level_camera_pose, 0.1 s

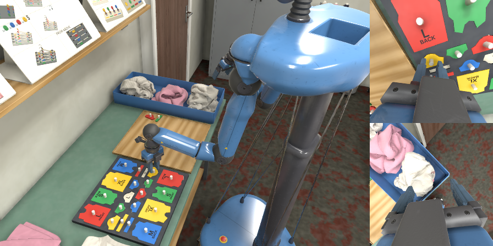R 238 878 1603, -26 91 34, 80 0 60, 94. L -124 1057 999, 0 100 0, -75 0 -67, 28. Base. Camera 1105, 2 62 79, 100 -2 0
R560719651474591534580500560094 L469764500500600500425500433028 B500500500

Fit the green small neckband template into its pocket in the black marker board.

R560720651 L469761502500600500422500438028
